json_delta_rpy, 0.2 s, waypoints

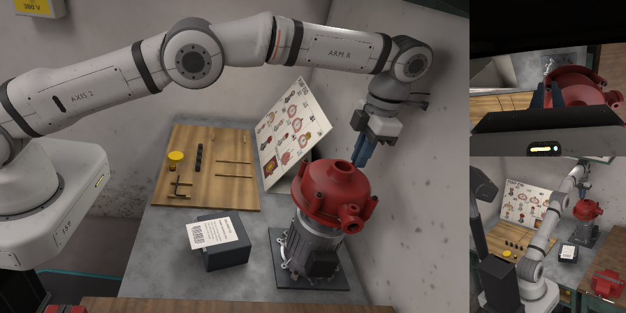R 789 108 291, 0 0 -100, 8 -100 0, 13. Base. Camera 507 -429 637, 1 82 -58, 99 7 11

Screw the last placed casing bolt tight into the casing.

{"arm": {"position": {"x": -0.5, "y": 0.3, "z": -0.2}, "rotation": {"roll": 0.0, "pitch": 0.0, "yaw": 5.3}}}
